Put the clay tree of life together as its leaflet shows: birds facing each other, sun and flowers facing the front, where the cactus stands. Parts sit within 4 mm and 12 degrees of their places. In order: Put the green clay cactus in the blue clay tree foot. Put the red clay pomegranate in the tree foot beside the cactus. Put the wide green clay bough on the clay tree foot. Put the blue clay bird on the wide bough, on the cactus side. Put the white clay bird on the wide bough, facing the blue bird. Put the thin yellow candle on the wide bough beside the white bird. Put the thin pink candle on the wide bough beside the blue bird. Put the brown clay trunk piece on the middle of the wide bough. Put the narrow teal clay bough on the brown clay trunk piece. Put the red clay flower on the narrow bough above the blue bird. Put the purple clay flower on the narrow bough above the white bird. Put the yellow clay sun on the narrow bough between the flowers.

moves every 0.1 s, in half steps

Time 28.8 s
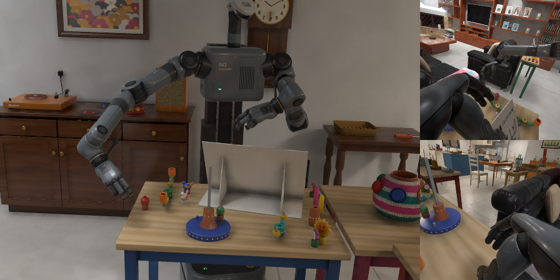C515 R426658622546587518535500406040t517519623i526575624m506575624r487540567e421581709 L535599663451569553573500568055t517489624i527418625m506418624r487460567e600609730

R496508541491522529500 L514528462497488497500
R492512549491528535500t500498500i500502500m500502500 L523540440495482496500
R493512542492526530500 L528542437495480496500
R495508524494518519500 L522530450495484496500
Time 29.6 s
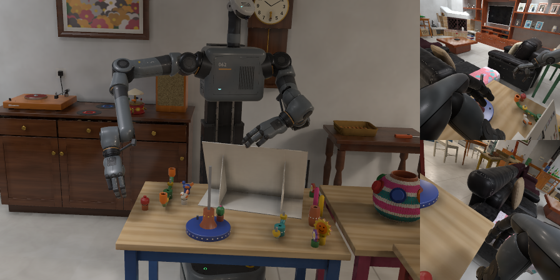C515 R420662633519598503509501400044t517517623i526577624m506577624r487540567e406560726 L542611644445573540559500581055t517489624i527418625m506418624r487460567e601607727

R485506514498516511500i500502500m500502500 L518524458498486496500
R480508517500522513500 L522532447497482497500
R466510518500528516500 L523538443495482496500
R462508528500534513500t500498500i500502500m500502500 L524548436497480495500
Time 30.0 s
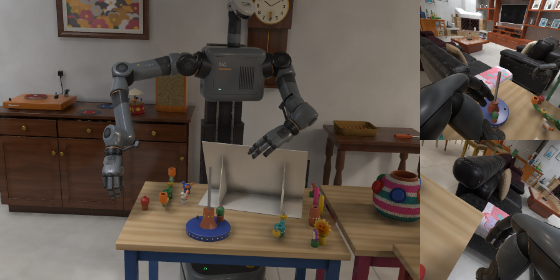C515 R415663636509600500492501400047t517515623i526579624m506579624r487540567e404565733 L546618632443575532549500587055t517489624i527418625m506418624r487460567e601605724

R471508552499542504500 L527566426495474493500
R488508566497546492500t500497500i500502500m500502500 L531582421497470492500e500482482
R505506568493546481500i500502500 L530590426495468490500e497482479
R517506563488542471500t500497500i500502500m500502500 L529592430495468490500e490480478
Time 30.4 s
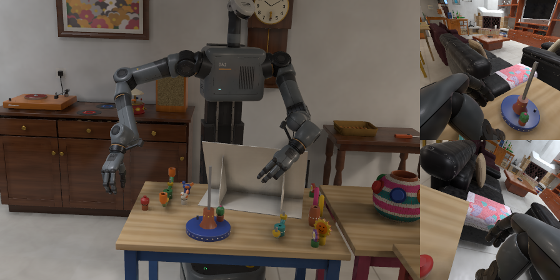C515 R414664649516598493460500408052t517512623i527581624m506581624r487540567e403573751 L552636616442579519530499596055t517489624i527418625m506417624r487460567e600601719

R523508557483536464500 L522588437497472492500e488474474
R523508549479532463500i500502500m500502500 L520572446495476493500e484472470
R525510545476532463500 L516550461497482495500
R527512542473530464500t500498500i500502500m500502500 L510528477498488496500
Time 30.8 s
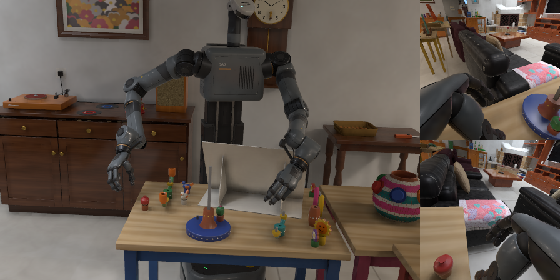C515 R420666659537588471439500421056t517511623i527583624m506583624r487540567e411586772 L556649605443581509515499599055t517489624i527418625m506417624r487460567e596595713

R531514537470528464500 L504512490
R532516527471526467500m500502500
R528518514474522472500i500501500
R521516503480514480500
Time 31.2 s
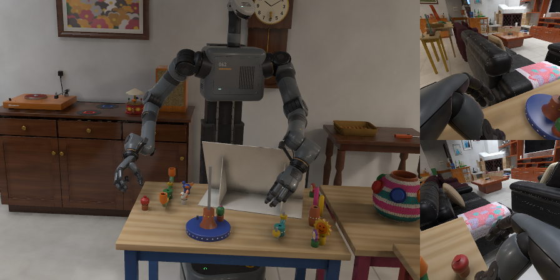C515 R426668663547571448426500433059t517509623i527584624m506585624r487540567e431603786 L557650604443582508513500599055t517489624i527418625m506417624r487460567e594594712

hold
R503502500497502497500
hold
hold
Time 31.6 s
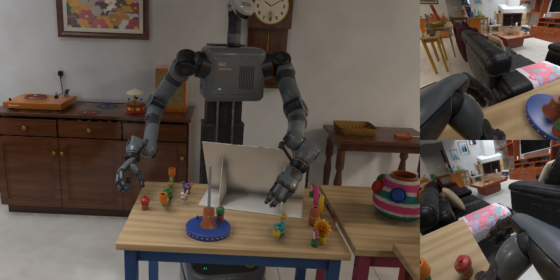C515 R427669663548568445425500434059t517509623i527584624m506585624r487540567e436606787 L556650604443582508513500599055t517489624i527418625m506417624r487460567e594594712

R514508493
R526518485m500499500
R535526478
R536530473t500503500i500497500m500498500
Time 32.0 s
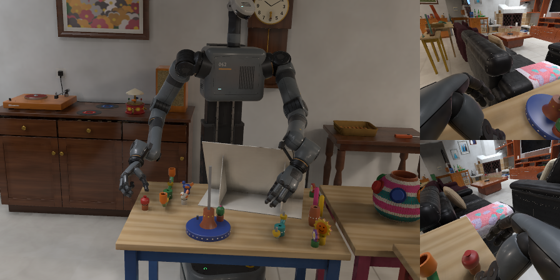C515 R432673659548568445425500434059t517509623i527584624m506584624r487540567e440609785 L557650604443582508513500599055t517489624i527418625m506417624r487460567e594594712

R535526472t500505500i500498500m500499500
R528522474t501510500i500495500m500497500r500500498
R522520477t500503500i500497500m500496500r500499500
R520518480t500508500i500495500m500496500r500500499
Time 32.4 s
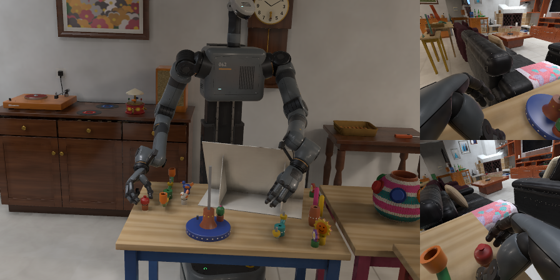C515 R438678654548568445425500434048t517516623i527580624m506581624r487540566e446615779 L557650604443582508513500599055t517489624i527418625m506417624r487460567e594594712

R510510488t500498500i500499500m500498500r500500501
R504502495
R500500500
hold
Rt500502500i500497500m500498500
